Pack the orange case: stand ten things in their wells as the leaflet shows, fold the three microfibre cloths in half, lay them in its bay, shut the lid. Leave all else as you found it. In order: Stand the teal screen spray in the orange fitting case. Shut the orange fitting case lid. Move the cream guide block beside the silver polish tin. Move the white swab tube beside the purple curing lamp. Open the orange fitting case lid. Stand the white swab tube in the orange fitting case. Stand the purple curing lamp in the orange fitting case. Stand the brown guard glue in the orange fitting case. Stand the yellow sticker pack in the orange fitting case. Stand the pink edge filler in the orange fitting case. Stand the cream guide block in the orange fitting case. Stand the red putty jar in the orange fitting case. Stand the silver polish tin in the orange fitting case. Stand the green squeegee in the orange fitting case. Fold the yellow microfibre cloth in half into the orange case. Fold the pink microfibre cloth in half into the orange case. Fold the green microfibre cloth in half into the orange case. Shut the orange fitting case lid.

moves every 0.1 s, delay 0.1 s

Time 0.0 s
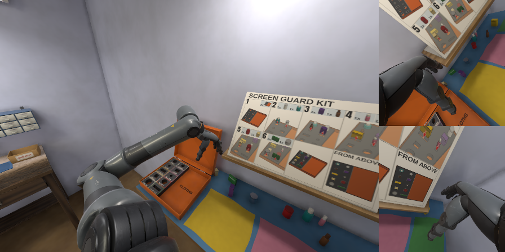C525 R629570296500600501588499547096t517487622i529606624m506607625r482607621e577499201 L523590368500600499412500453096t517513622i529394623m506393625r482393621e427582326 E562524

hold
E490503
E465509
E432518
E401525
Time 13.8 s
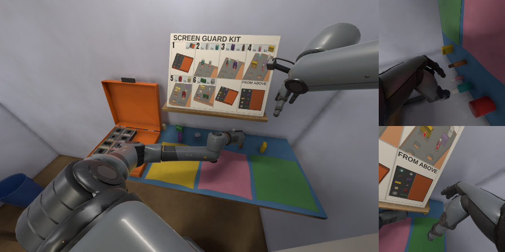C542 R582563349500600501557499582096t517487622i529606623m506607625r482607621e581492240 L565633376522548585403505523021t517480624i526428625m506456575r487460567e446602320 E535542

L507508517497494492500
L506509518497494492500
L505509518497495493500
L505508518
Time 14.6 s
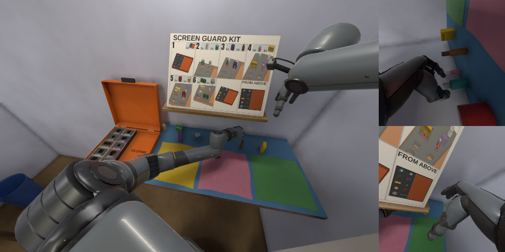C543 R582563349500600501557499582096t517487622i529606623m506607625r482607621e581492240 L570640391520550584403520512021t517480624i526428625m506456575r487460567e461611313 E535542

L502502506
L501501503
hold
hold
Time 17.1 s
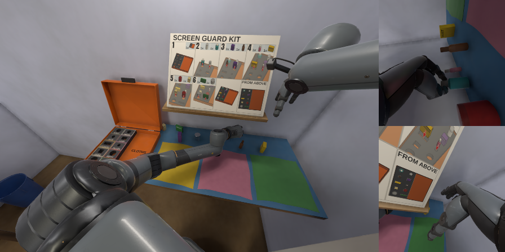C543 R582563349500600501557499582096t517487622i529606623m506607625r482607621e581492240 L570639392520550584403520512004t516469624i525441625m506456566r487460559e460610314 E535542

L494495474
L493496467
L492498462m500499498r500499499e481506489
L492499462
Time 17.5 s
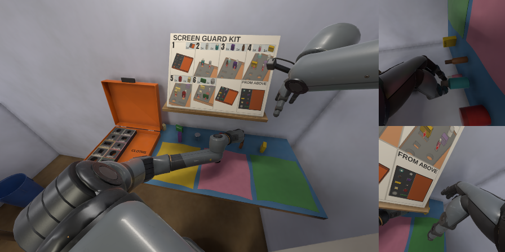C543 R582563349500600501557499582096t517487622i529606623m506607625r482607621e581492240 L567638378520550584403520512004t516469624i525441625m506456564r487459557e452613310 E535542

L493499464
L494498469
L493497476500499500500
L490497482
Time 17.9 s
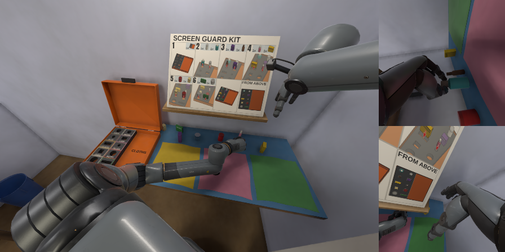C542 R583563349500600501557499582096t517487622i529606623m506607625r482607621e581492241 L565637365520550584403520511004t516469624i525441625m506455563r487458557e447615306 E535542

L485496486500498500500
L479495488500498500500
L473494490500498500500
L468494492500497500500
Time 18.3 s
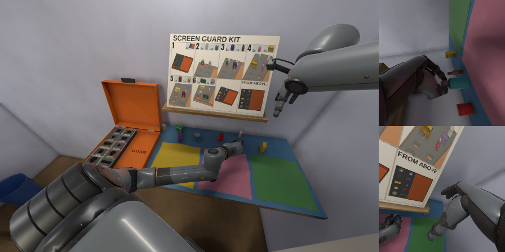C543 R582564349500600501557500582096t517487622i529606623m506607625r482607621e581492241 L557636359518550585402520509004t516469624i525441625m506455563r487458557e441616301 E535542

L464493493
L461493495500498501500e464488491
L459493497500498500500e463486490
L457494498500497500500e463484486
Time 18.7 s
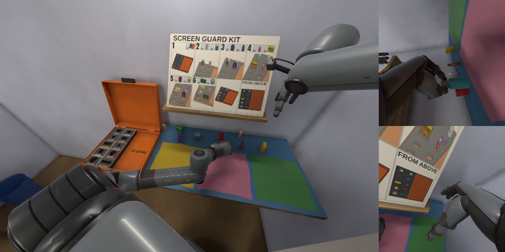C542 R582563349500600501557499582096t517487622i529606623m506607625r482607621e581492241 L541632356515550585402520506004t516469624i525441625m506455563r487458557e426613297 E535542

L456493499
L456493501501498500500
L456495502501497500500
L458495503t504489497r500499500
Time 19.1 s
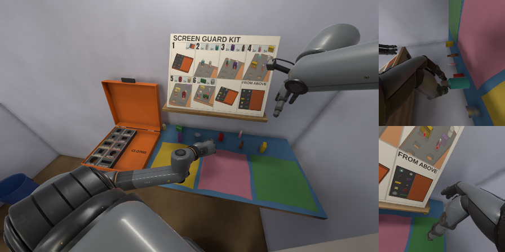C542 R583563349500600501557499582096t517487622i529606623m506607625r482607621e581492241 L519629356512550586402520502004t516469624i525441625m506455563r487458557e407603287 E535542

L460496505500497501500
L463497506
L465497506500497500500
L466497507500497500500
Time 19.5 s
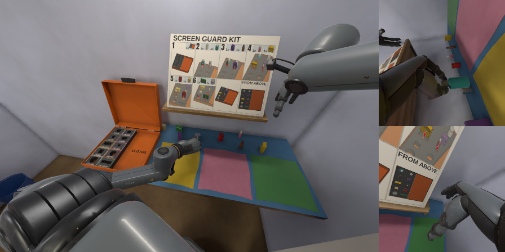C543 R583563349500600501557500582096t517487622i529606623m506607625r482607621e581492240 L502628358509551586402520499004t516469624i525441625m506455563r486457557e397595276 E535542

L466498507500497500500
L466498507501497500500
L465498507501497500500
L465498508500497500500
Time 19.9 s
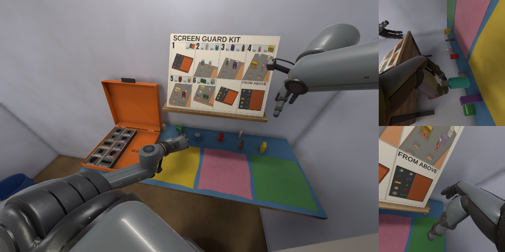C543 R583563349500600501557499582096t517487622i529606623m506607625r482607621e581492241 L487627361506550586402520495004t516469624i525441625m506455563r486457557e394592265 E535542

L465498508500497500500
L466498508500497500500
L466498508500497501500
L465498508500497501500
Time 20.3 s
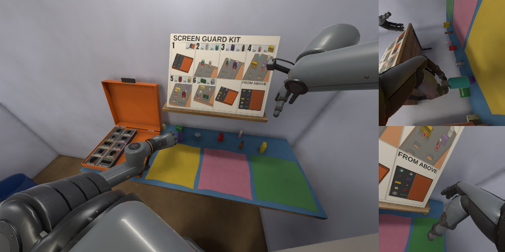C543 R583563349500600501557499582096t517487622i529606623m506607625r482607621e581492241 L472626365502551586402520491004t516469624i525441625m506455563r486457557e392589256 E535542

L465498508500497500500
L465498509500497500500
L466499509501497500500
L466499509
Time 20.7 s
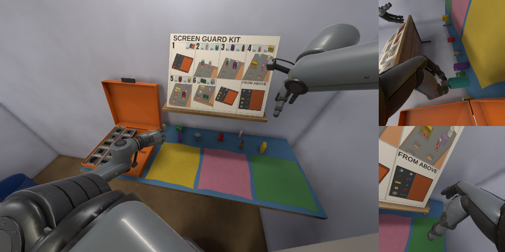C542 R583563349500600501557499582096t517487622i529606624m506607625r482607621e581492241 L456625369499550586403520487004t516469624i525441625m506455563r486457557e392587250 E535542

L466498509500498500500
L466499509500497500500
L466499509500497500500
L466499509500497500500
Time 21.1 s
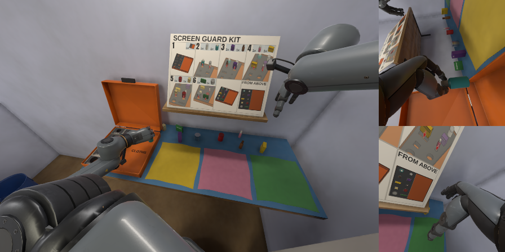C543 R583563349500600501557499582096t517487622i529606623m506607625r482607621e581492241 L441625373496550586403520484004t517469624i525441625m506455563r486457557e392586248 E535542

L466499509500497500500
L467499509500497500500
L467499510500497501500
L467499510500497501500
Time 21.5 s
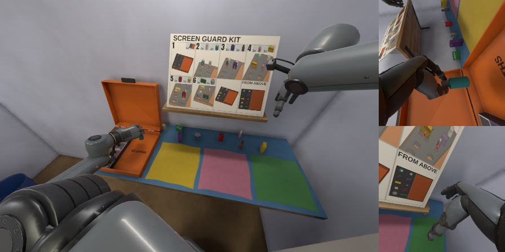C542 R582563349500600501557499582096t517487622i529606623m506607625r482607621e581492241 L426625377492550586404519480004t517469624i525441625m506455563r486457557e391585248 E535542

L467499511500498500500e500503506
L467500512500498500500
L467500514
L468501516500499500500
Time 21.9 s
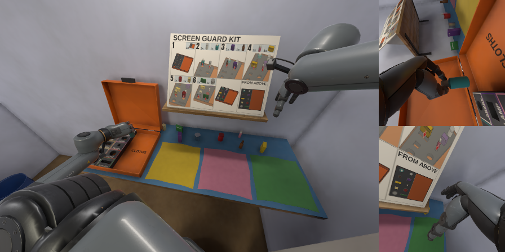C543 R582563349500600501557499582096t517487622i529606623m506607625r482607621e581492241 L413624381490550586404519478004t517469624i525441625m506455563r486457557e391586250 E535542

L468501517500498500500
L468501518
L469501519
L470502519500499500500
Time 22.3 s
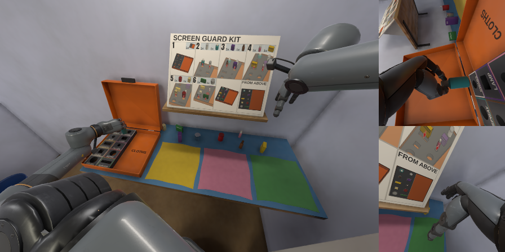C542 R582563349500600501557499582096t517487622i529606623m506607625r482607621e581492240 L397625390489550586405519476004t517469624i525441625m506455563r486457557e390586261 E535542

L471503519500498500500
L472503519500498500500
L474503518500498500500
L479507514
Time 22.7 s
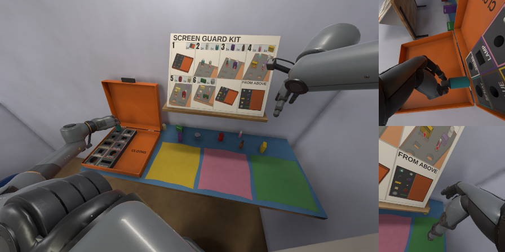C543 R583563349500600501557499582096t517487622i529606623m506607625r482607621e581492240 L386626397487550585405520474004t517469624i525441625m506455563r486457557e391587269 E535542

L485510511
L489510508
L493508505
L497505502
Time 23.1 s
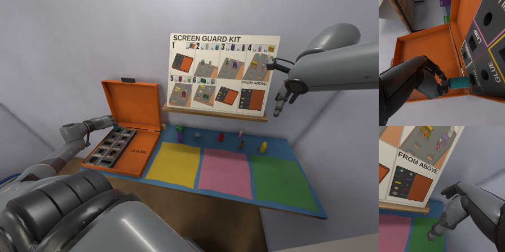C543 R583563349500600501557499582096t517487622i529606623m506607625r482607621e581492240 L379631402487550585405519474004t517469624i525441625m506455563r486457557e394588279 E535542

hold
hold
hold
L501501500501500499500
L502503499
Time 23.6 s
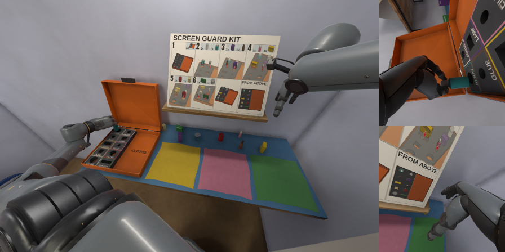C542 R583563349500600501557499582096t517487622i529606623m506607625r482607621e581492241 L379631402487550585405520474004t517469624i525441625m506455563r486457557e394589279 E535542

L502503499501500499500
L502502499502500498500
L502503499502500498500
L502503499
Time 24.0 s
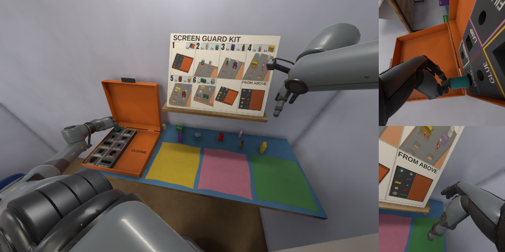C543 R583563349500600501557499582096t517487622i529606623m506607625r482607621e581492240 L380633402488548587406523474004t517469624i525441625m506455563r486457557e395591279 E535542

L502501499501500499500
hold
hold
hold
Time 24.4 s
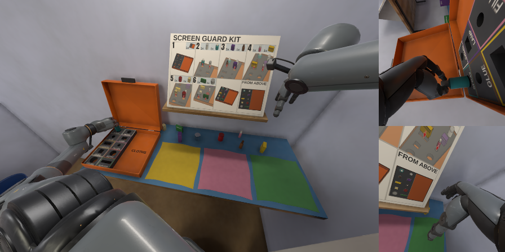C543 R582563349500600501557499582096t517487622i529606623m506607625r482607621e581492240 L380633402488548587406524474004t517469624i525441625m506455563r486457557e396592279 E535542

L500502500
L500504500
L500506500
L500508500
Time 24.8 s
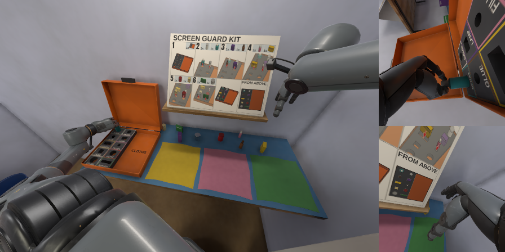C543 R582563349500600501557499582096t517487622i529606624m506607625r482607621e581492240 L380635402488548587406524475004t517469624i525441625m506455563r486457557e396593279 E535542

L500509499
L501508499
L500507500
L500506500
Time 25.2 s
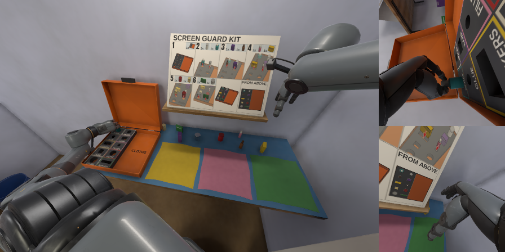C543 R583563349500600501557499582096t517487622i529606623m506607625r482607621e581492240 L380638402488548587406524474004t517469624i525441625m506455563r486457557e398594281 E535542

L500504500
L500503500
hold
hold
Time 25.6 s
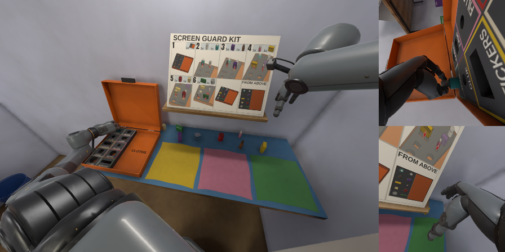C543 R583563349500600501557499582096t517487622i529606623m506607625r482607621e581492240 L380640402488548587406524474004t517469624i525441625m506455563r486457557e398595281 E535542

hold
Lt501494498i499506498
Lt501500500i500501500
Lt500501500i500499500
Lt500501500i500498500
Lt500502500i500498500
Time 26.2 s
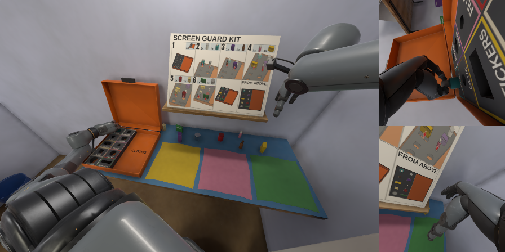C543 R583563349500600501557499582096t517487622i529606623m506607625r482607621e581492240 L380640402488548587406524474007t516471624i525440625m506455563r486457557e398595281 E535542

Lt500502500i500497500
Lt500507500i501491500m500501504r500501504
Li501491500m500500506r500501505
Lm500499507r500501505
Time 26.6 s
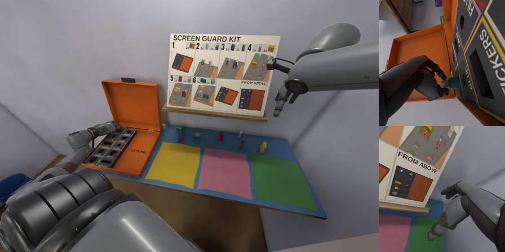C543 R582563349500600501557499582096t517487622i529606623m506607625r482607621e581492241 L380640402488548587406524474014t516475624i525434625m506456565r487458559e398595281 E535542

Lm500500506r500501505
Lm500500505r500501504
Lm500501504r500501504
hold
